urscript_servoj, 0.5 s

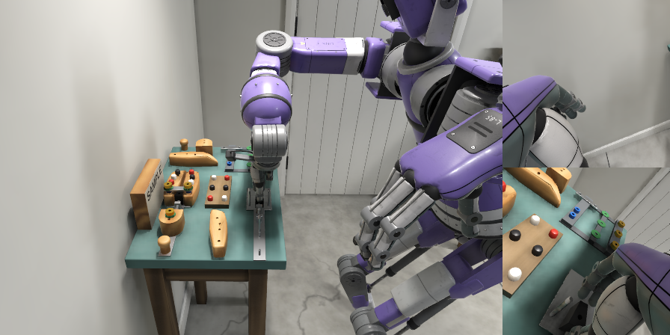R joints 125 7 -113 100 -89 102 2, 425 -32 46, 0 4 -100, 2 -100 -4, 32, tips 14 23 124, 23 70 125, 5 70 125, -10 43 56. L joints 129 119 -52 128 102 -93 21, 269 441 332, 0 0 -100, -98 -18 0, 96, tips 15 12 123, 21 -106 124, 4 -106 125, -13 -107 122. Torso joints 364. Base. Camera 438 709 573, 1 -85 -52, -100 -1 0
servoj([2.1818, 0.1168, -1.9703, 1.7481, -1.5566, 1.7804, 0.0276]) # right
rq_move(170) # right
set_thumb([0.014, 0.023, 0.124]) # right
set_index([0.023, 0.070, 0.125]) # right
set_middle([0.005, 0.070, 0.125]) # right
set_ring([-0.010, 0.043, 0.056]) # right
servoj([2.2546, 2.0852, -0.9148, 2.2322, 1.7855, -1.6186, 0.3674]) # left
rq_move(0) # left
set_thumb([0.015, 0.012, 0.123]) # left
set_index([0.021, -0.106, 0.124]) # left
set_middle([0.004, -0.106, 0.125]) # left
set_ring([-0.013, -0.107, 0.122]) # left
set_torso([0.364])
set_base([0.000, 0.000, 0.0000])

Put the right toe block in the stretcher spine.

servoj([2.2074, 0.0806, -1.9357, 1.6778, -1.5255, 1.8137, -0.0189]) # right
rq_move(168) # right
set_thumb([0.014, 0.023, 0.125]) # right
set_middle([0.007, 0.071, 0.125]) # right
set_ring([-0.010, 0.041, 0.065]) # right
servoj([2.2546, 2.0850, -0.9141, 2.2328, 1.7857, -1.6190, 0.3682]) # left
set_base([0.000, 0.000, 0.0001])
